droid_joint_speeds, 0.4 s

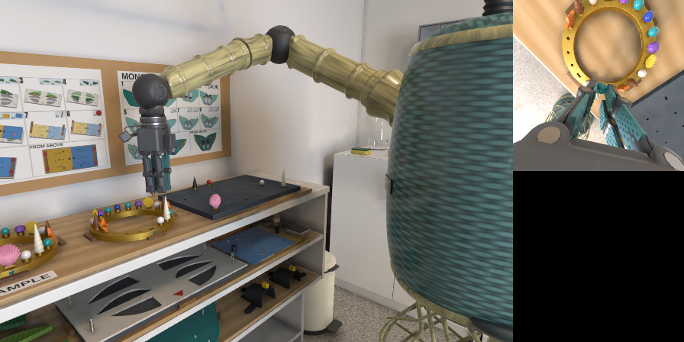R joints 121 31 56 102 114 70 56, 740 -88 949, -1 0 -100, 4 -100 0, 16. Torso joints 566. Base. Camera 332 661 1162, 19 -96 -21, -98 -20 0

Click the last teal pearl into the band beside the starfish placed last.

[-0.18, -0.39, 0.08, -0.41, 0.07, 0.00, -0.04, 1.00, 0.000, 0.000, 0.000, 0.000]
